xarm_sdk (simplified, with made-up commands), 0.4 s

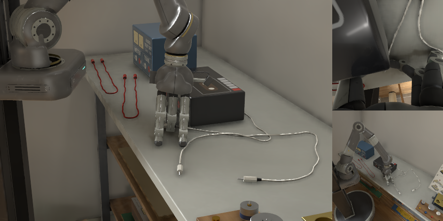R 445 -120 5, -8 -5 -100, 8 -100 5, 5, tips 0 -17 157, 30 114 166, 0 11 159, -30 108 170. Base. Camera 549 -1497 571, -8 93 -35, 100 8 -1
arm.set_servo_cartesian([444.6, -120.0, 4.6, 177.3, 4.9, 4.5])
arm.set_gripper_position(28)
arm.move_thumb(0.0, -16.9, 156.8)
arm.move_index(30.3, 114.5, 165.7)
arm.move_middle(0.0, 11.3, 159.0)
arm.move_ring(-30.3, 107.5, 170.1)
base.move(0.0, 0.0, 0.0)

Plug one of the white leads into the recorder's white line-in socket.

arm.set_servo_cartesian([440.8, -119.3, 54.1, 179.0, 5.2, -6.9])
arm.set_gripper_position(0)
arm.move_thumb(0.0, -7.5, 152.6)
arm.move_index(30.3, 108.1, 170.2)
arm.move_middle(0.0, -3.0, 150.7)
arm.move_ring(-30.3, 99.5, 174.4)
